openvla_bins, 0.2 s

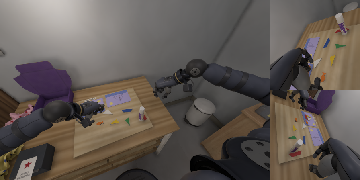R 138 35 547, 0 71 71, -93 -26 26, 8, tips 15 30 125, 15 64 125, 7 44 74, -10 41 66, -22 39 60. L -202 148 533, 0 71 71, -45 63 -63, 28, tips 16 -17 107, 16 -77 108, 6 -43 74, -10 -40 66, -21 -39 60. Base. Camera 633, 0 -71 -71

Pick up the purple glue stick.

128 128 128 128 128 128 22 128 128 128 128 128 128 128 128 128 128 128 128 128 128 128 127 128 128 128 128 128 77 128 128 128 128 128 128 128 128 128 128 128 128 128 128 128 128 128 122
